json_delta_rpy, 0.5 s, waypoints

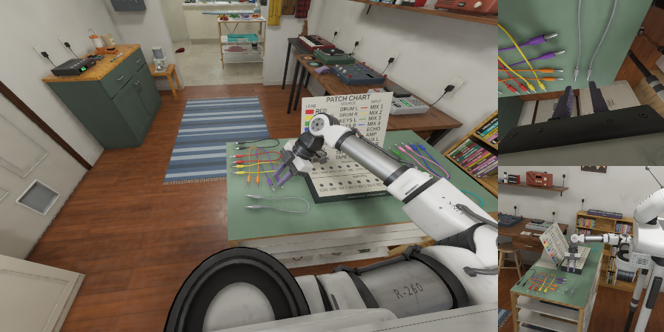R 591 -158 888, -8 48 -88, -99 -16 0, 30. Base. Camera 248 -9 1357, 66 -8 -75, -12 -99 0

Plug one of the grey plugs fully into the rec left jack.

{"arm": {"position": {"x": -1.4, "y": 27.0, "z": -65.8}, "rotation": {"roll": 17.2, "pitch": 3.0, "yaw": -15.3}}, "base": {"forward": 0.0, "left": -0.1, "turn_left": 0.0}}
